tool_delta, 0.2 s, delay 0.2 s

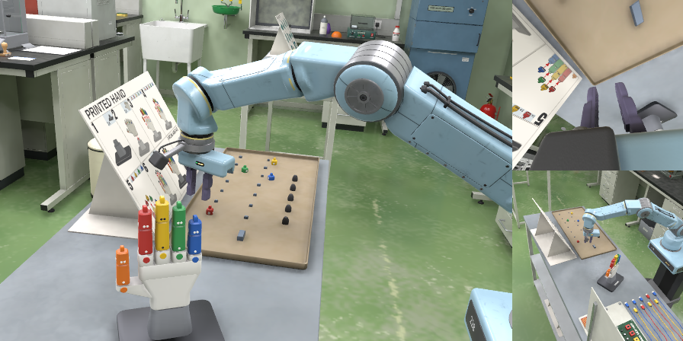R -97 410 919, -4 100 3, 88 5 -47, 24. Base. Camera 1430, 2 37 93, 100 -7 0

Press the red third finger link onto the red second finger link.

R584470556500498471500 B500500500
